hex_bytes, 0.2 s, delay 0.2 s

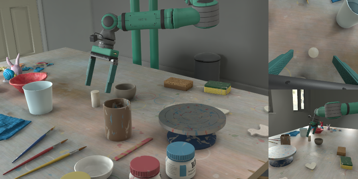R -176 496 1390, -26 94 -24, -68 0 73, 128. Camera 581, -1 35 94, 100 4 0

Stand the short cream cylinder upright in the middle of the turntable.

7F98039168007F6801500
